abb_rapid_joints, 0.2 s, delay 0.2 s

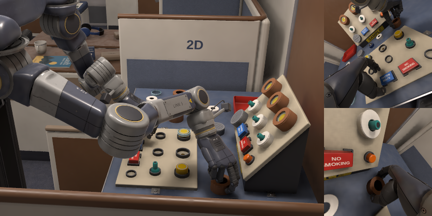R joints 11 71 -93 66 39 -91 109, 590 -105 25, 0 0 -100, 64 -76 0, 50, tips 15 16 124, 24 81 125, 6 81 125, -10 40 62, -21 40 56. L joints 60 26 -113 129 -8 -101 58, 339 91 52, -1 3 -100, -100 -4 1, 52, tips 14 -13 125, 23 -79 126, 7 -80 125, -10 -40 59, -22 -40 55. Torso joints 620. Base. Camera 489 -989 699, -6 89 -46, 100 7 0
T_ROB_R: MoveAbsJ [11.3,71.2,-93.5,65.5,38.8,-90.8,109.4], vmax, fine, tool0;
T_ROB_R: g_MoveTo 50.3;
T_ROB_R: Set_thumb [15.1,15.7,124.1];
T_ROB_R: Set_index [23.5,80.7,125.4];
T_ROB_R: Set_middle [6.3,81.2,124.7];
T_ROB_R: Set_ring [-9.8,40.3,62.0];
T_ROB_R: Set_little [-21.3,39.6,56.3];
T_ROB_L: MoveAbsJ [59.5,26.5,-112.8,129.4,-8.4,-101.2,58.2], vmax, fine, tool0;
T_ROB_L: g_MoveTo 51.6;
T_ROB_L: Set_thumb [14.3,-12.7,124.6];
T_ROB_L: Set_index [23.3,-78.7,125.5];
T_ROB_L: Set_middle [7.0,-79.8,125.3];
T_ROB_L: Set_ring [-9.8,-40.2,59.2];
T_ROB_L: Set_little [-21.9,-40.3,54.6];
Set_torso [619.6];
Set_base [0.0,0.0,0.0];

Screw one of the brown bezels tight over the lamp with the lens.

T_ROB_R: MoveAbsJ [12.4,76.1,-92.9,72.4,41.9,-93.0,105.9], vmax, fine, tool0;
T_ROB_R: g_MoveTo 34.5;
T_ROB_R: Set_thumb [16.1,35.4,121.1];
T_ROB_R: Set_index [22.4,70.2,124.6];
T_ROB_R: Set_middle [6.3,70.5,122.9];
T_ROB_R: Set_ring [-9.7,40.4,58.1];
T_ROB_R: Set_little [-21.0,40.2,53.4];
T_ROB_L: MoveAbsJ [76.1,33.3,-116.5,134.6,-4.6,-103.0,63.5], vmax, fine, tool0;
T_ROB_L: g_MoveTo 57.4;
T_ROB_L: Set_thumb [15.3,-10.1,124.6];
T_ROB_L: Set_index [23.4,-82.4,125.5];
T_ROB_L: Set_middle [6.0,-82.9,125.3];
T_ROB_L: Set_ring [-9.8,-40.3,63.7];
T_ROB_L: Set_little [-20.9,-39.3,58.6];
